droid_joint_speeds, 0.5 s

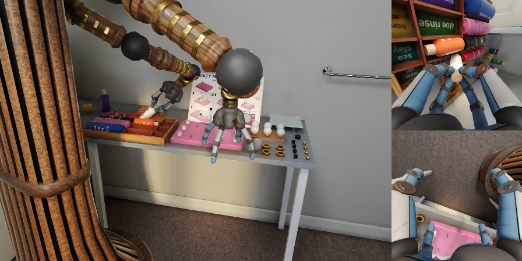R joints 98 66 -122 120 52 -77 -57, 410 -458 95, 0 0 -100, 0 100 0, 195, tips 0 -110 179, 109 0 179, 0 109 179, -109 0 179. L joints -64 62 100 60 -112 -86 -18, 606 78 113, -24 67 -70, -84 22 50, 20, tips 0 20 179, 20 0 179, 0 -20 179, -20 0 179. Torso joints 500. Base. Camera -580 -942 653, 77 50 -40, 55 -84 2

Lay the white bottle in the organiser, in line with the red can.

[0.00, 0.00, 0.00, 0.00, 0.00, 0.00, 0.00, 0.00, 0.000, 0.000, 0.000, 0.000, 0.000, 0.000, 0.000, 0.000, 0.000, 0.000, 0.000, 0.000, 0.00, 0.00, 0.00, -0.01, 0.00, 0.00, 0.00, 0.84, 0.000, 0.026, 0.008, 0.037, 0.000, 0.014, 0.000, -0.036, 0.013, -0.036, 0.000, 0.013, 0.000, 0.000, 0.000, 0.000]
